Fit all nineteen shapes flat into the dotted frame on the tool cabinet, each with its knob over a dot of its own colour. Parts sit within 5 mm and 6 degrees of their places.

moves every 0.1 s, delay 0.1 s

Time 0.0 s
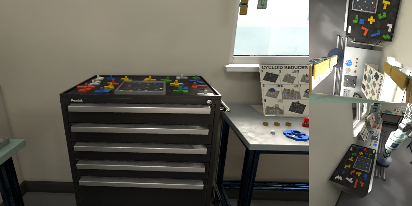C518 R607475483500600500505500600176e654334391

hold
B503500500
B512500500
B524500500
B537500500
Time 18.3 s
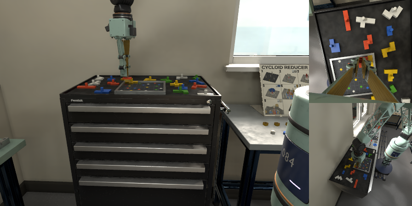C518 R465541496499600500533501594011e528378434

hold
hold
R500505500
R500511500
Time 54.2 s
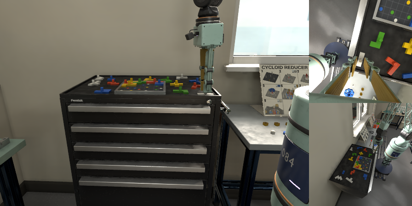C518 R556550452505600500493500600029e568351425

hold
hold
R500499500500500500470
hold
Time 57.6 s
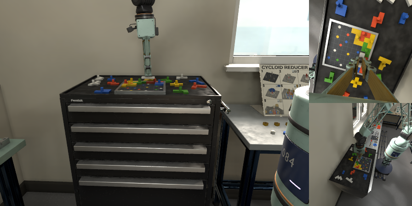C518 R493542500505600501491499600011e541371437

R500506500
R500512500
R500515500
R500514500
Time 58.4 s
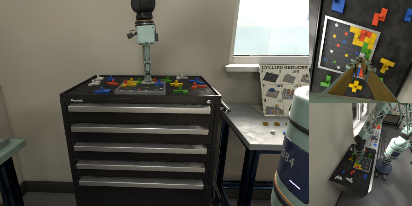C518 R494548500505600501491500600011e539375440

hold
hold
hold
R500500500500500500510
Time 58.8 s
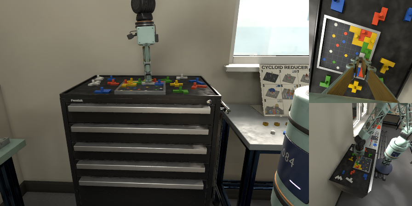C518 R494549501505600501491500600011e538375441

R500500500500500500509
hold
hold
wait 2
R500491500
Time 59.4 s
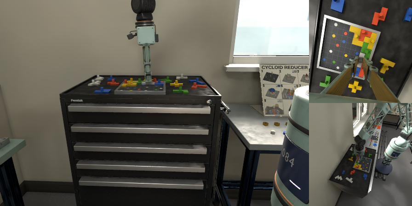C518 R494549500505600501491500600021e538375440

R499482500500500500509
R494482496500498500500
R486489490500495500500
R473495481500491501500
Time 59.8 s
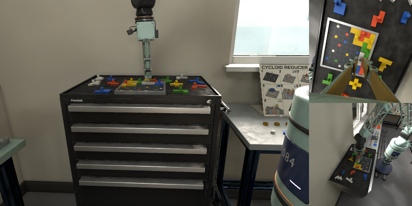C518 R493544500505600501490499599021e540372438

R463495473500487501500
R455497467499484501500
R450500464499482501500
R448500463499482502500
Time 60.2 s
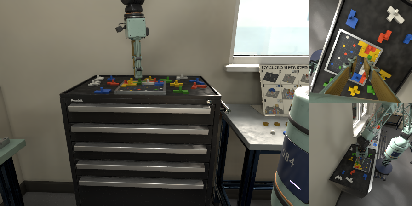C518 R479542490504600502472499596030e533372431

R448500462499482502500
R450502464498482502500
R453504466498483502500
R461506473498486503500
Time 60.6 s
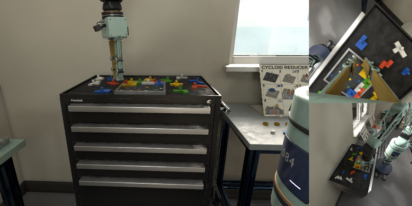C518 R457542474503600502448500586030e521374422

R471508479498490503500
R482508487498494502500
R490506494499497502500
R496502498
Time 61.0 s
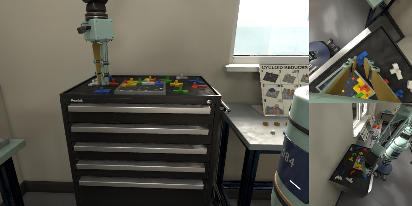C518 R444545465502600501435500576030e514378417

hold
hold
R500506500
R500512500
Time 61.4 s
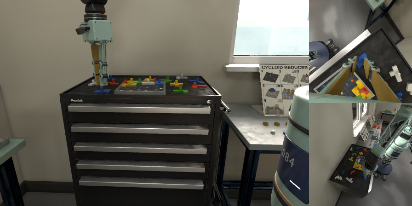C518 R443545465500600500435500576030e513378417

R500516500
R500513500
R500507500
hold
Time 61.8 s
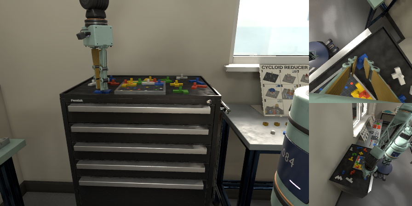C518 R443551465500600500435500576030e511381419

R500500500
R500500500500500500470
hold
hold
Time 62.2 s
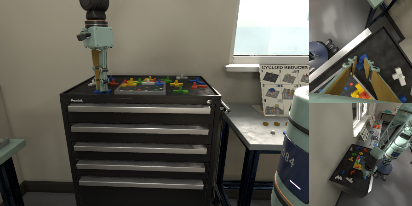C518 R443551465500600500435500576030e511382419

hold
hold
hold
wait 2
R500489500
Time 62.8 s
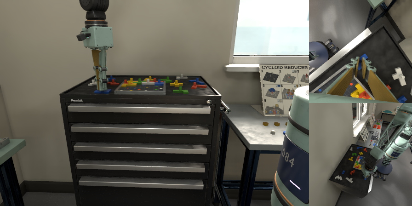C518 R443551465500600500435500576011e511382419

R500479500
R503473501500505500500
R505477503500511500500
R510484507499520500500
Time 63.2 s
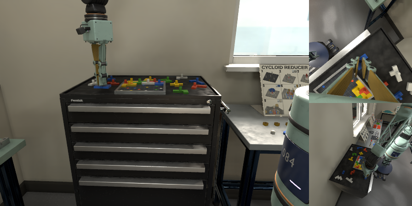C518 R444544465499600501437499577011e514378417

R514491510499528499500
R518498513499534499500
R520499513500538499500
R521500513500540500500
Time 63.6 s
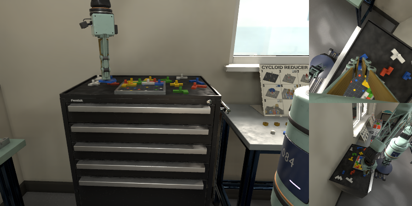C518 R449540469500600500470500595011e519374418

R520500514500540500500
R520500514500539499500
R520500514500539499500
R520500514500540499500
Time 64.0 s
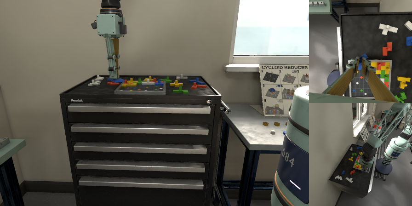C518 R457540474499600500527501596011e524373422

R520500514500540499500
R520500513500540499500
R520500513501540499500
R520500513501540499500
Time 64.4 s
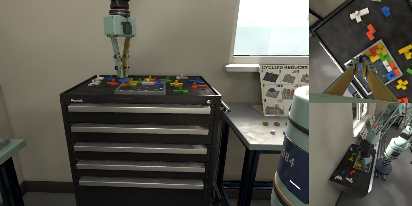C518 R466540480500600499576501565011e528371425

R520500514500540499500
R520500514500540499500
R520499514500540500500
R520499514501540500500
